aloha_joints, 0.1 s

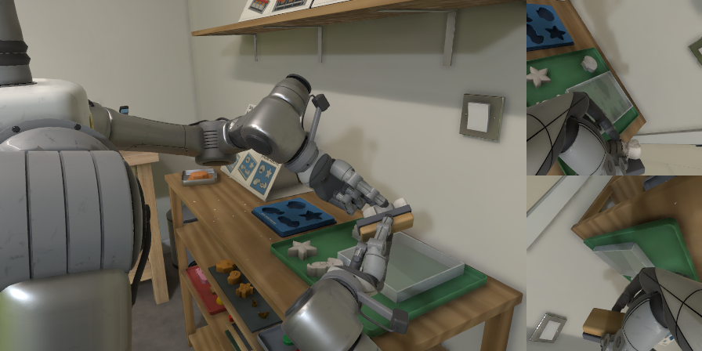R joints -9 7 3 128 -127 38 -30, 538 -176 187, 76 26 59, 50 34 -79, 19, tips 15 28 133, 15 77 135, 7 49 68, -11 46 61. L joints 68 24 -50 115 -143 93 -13, 558 -139 217, 38 -83 -41, -57 -56 60, 15, tips 15 -28 133, 19 -71 136, 7 -48 68, -11 -47 60. Torso joints 734. Base. Camera 55 -554 480, 51 80 -31, 83 -55 -4
[1.195, 0.410, -0.876, 2.002, -2.497, 1.629, -0.224, 0.15, 0.015, -0.028, 0.133, 0.019, -0.071, 0.136, 0.007, -0.048, 0.068, -0.011, -0.047, 0.060, -0.163, 0.127, 0.061, 2.235, -2.216, 0.661, -0.525, 0.18, 0.015, 0.028, 0.133, 0.015, 0.077, 0.135, 0.007, 0.049, 0.068, -0.011, 0.046, 0.061, 0.734, 0.000, 0.000, 0.000]

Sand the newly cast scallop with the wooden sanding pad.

[1.164, 0.434, -0.894, 2.106, -2.510, 1.673, -0.173, 0.00, 0.012, -0.056, 0.124, 0.022, -0.037, 0.120, 0.007, -0.049, 0.068, -0.011, -0.047, 0.060, -0.158, 0.125, 0.062, 2.234, -2.219, 0.664, -0.523, 0.04, 0.025, 0.060, 0.121, 0.020, 0.046, 0.125, 0.007, 0.049, 0.069, -0.011, 0.046, 0.061, 0.734, 0.000, 0.000, 0.000]
